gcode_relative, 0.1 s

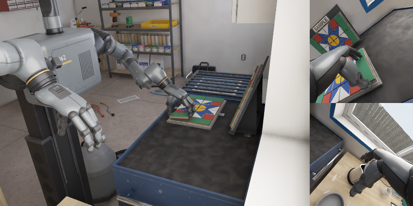R 418 -332 272, -1 0 -100, 100 0 -1, 96, tips 17 -13 122, 29 106 123, 6 107 125, -18 107 121. L 431 261 42, 13 -6 -99, -99 -1 -13, 86, tips 17 4 123, 28 -98 124, 6 -99 124, -14 -43 56. Base. Camera 845 -728 597, -43 80 -42, 89 45 -7

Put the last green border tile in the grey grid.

T2 G91 G1 X0.1 Y0.7 Z-2.8 A0.0 B0.0 C0.0 S71.9
